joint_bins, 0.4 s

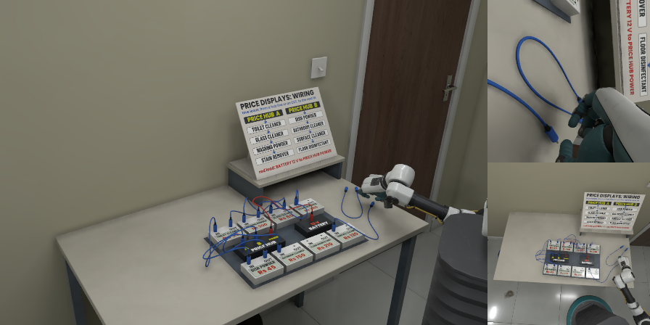R joints -1 17 111 -18 -71 -4, 425 -415 30, -1 -60 -80, 100 -3 0, 9, tips 17 30 106, 18 64 108, 6 44 74, -10 40 66, -21 39 59. Torso joints 350. Base. Camera 159 1202 899, 41 -81 -42, -89 -46 2

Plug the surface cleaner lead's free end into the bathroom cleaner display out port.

126 119 112 110 146 129 26 128 128 128 128 128 128 128 128 128 128 128 128 128 128 128 128 128 128 128
